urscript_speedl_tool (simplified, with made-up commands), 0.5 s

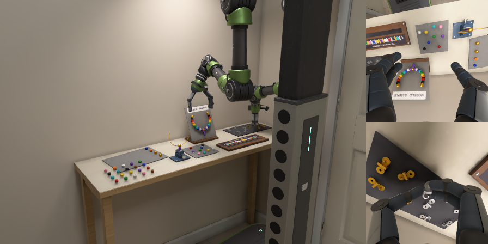R 461 650 2064, 5 100 -3, -27 -1 -96, 11, tips 0 -15 129, 12 12 130, -12 15 131. L 89 444 1743, 7 100 0, -94 7 -34, 100, tips 0 59 146, 12 -58 147, -12 -58 147. Base. Camera 1487, 0 29 96, 100 1 0

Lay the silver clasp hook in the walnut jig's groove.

right: speedl(in_tool([-0.080, 0.238, -0.021, 0.05, 0.03, -0.86]), a=5)
right: rq_move(238)
right: set_thumb([0.000, 0.000, 0.000])
right: set_index([0.000, 0.000, 0.000])
right: set_middle([0.000, 0.000, 0.000])
left: speedl(in_tool([0.001, 0.000, 0.000, 0.00, 0.00, 0.00]), a=5)
left: rq_move(52)
left: set_thumb([0.000, 0.000, 0.000])
left: set_index([0.000, 0.000, 0.000])
left: set_middle([0.000, 0.000, 0.000])
set_base([0.000, 0.000, 0.000])
